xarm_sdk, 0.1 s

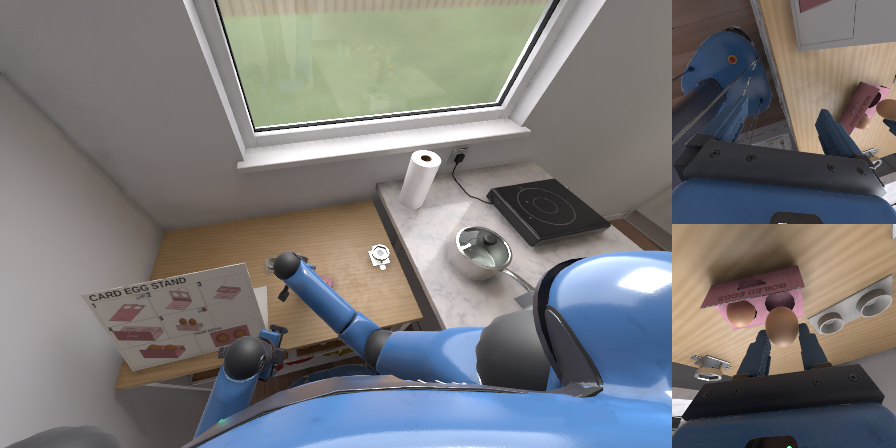R 489 13 911, 34 -17 -93, 45 89 0, 41. L 253 124 938, 19 -9 -98, 89 -41 21, 94. Base. Camera 104 -16 1665, 61 -13 -78, -22 -98 0
right.set_servo_cartesian([488.7, 12.5, 911.1, 179.8, 22.0, 153.2])
right.set_gripper_position(366)
left.set_servo_cartesian([252.5, 124.0, 938.4, 167.7, -0.1, 65.1])
left.set_gripper_position(850)
base.move(0.0, 0.0, 0.0)

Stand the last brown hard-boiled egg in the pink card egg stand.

right.set_servo_cartesian([487.8, 12.8, 904.8, 179.8, 22.0, 153.2])
right.set_gripper_position(332)
left.set_servo_cartesian([252.3, 123.7, 938.7, 167.7, -0.1, 65.1])
base.move(-0.1, 0.0, 0.0)
